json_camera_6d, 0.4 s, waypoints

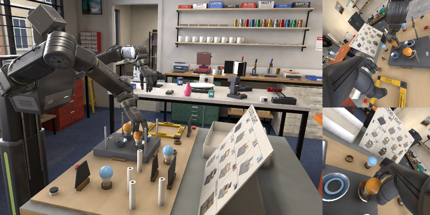R -92 110 1000, -4 97 25, 74 19 -64, 44, tips 13 11 104, 20 67 105, 5 67 105, -9 35 47, -18 35 43. L -79 -96 1233, -2 97 26, -54 -23 81, 49, tips 13 -9 104, 20 -70 105, 5 -70 106, -8 -34 55, -18 -32 50. Base. Camera 476, 3 -97 -26
{"right": {"position": [-0.092, 0.110, 1.000], "rotation": [0.668, -0.164, 0.726, 0.744, 0.193, -0.640], "gripper": 0.044, "thumb": [0.013, 0.011, 0.104], "index": [0.020, 0.067, 0.105], "middle": [0.005, 0.067, 0.105], "ring": [-0.009, 0.035, 0.047], "little": [-0.018, 0.035, 0.043]}, "left": {"position": [-0.079, -0.096, 1.233], "rotation": [-0.841, 0.121, -0.528, -0.541, -0.227, 0.810], "gripper": 0.049, "thumb": [0.013, -0.009, 0.104], "index": [0.020, -0.070, 0.105], "middle": [0.005, -0.070, 0.106], "ring": [-0.008, -0.034, 0.055], "little": [-0.018, -0.032, 0.050]}, "base": [0.000, 0.000, 0.000]}

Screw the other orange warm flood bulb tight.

{"right": {"position": [-0.093, 0.111, 0.999], "rotation": [-0.180, -0.257, 0.950, 0.983, -0.015, 0.183], "gripper": 0.045, "thumb": [0.013, 0.010, 0.104], "index": [0.020, 0.068, 0.105], "middle": [0.005, 0.068, 0.105], "ring": [-0.009, 0.033, 0.049], "little": [-0.018, 0.033, 0.045]}, "left": {"position": [-0.079, -0.095, 1.232], "rotation": [-0.840, 0.122, -0.528, -0.542, -0.229, 0.809], "gripper": 0.049, "thumb": [0.014, -0.008, 0.104], "index": [0.020, -0.070, 0.105], "middle": [0.005, -0.070, 0.106], "ring": [-0.008, -0.034, 0.055], "little": [-0.018, -0.033, 0.049]}, "base": [0.000, 0.000, 0.000]}
